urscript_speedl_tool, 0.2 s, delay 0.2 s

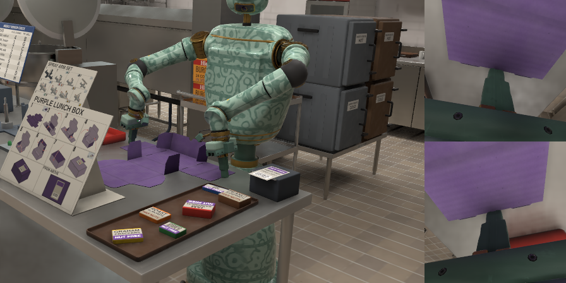R -312 584 1967, -17 97 16, -69 0 -73, 0. L 67 584 1611, 16 97 -16, 69 1 73, 0. Base. Camera 1498, 1 28 96, 100 -4 0

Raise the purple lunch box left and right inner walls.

speedl(in_tool([-0.001, -0.001, -0.002, 0.00, 0.00, 0.00]), a=5) # right
rq_move(255) # right
speedl(in_tool([-0.006, 0.000, -0.014, 0.00, 0.00, 0.00]), a=5) # left
rq_move(255) # left
set_base([0.000, 0.000, 0.00])
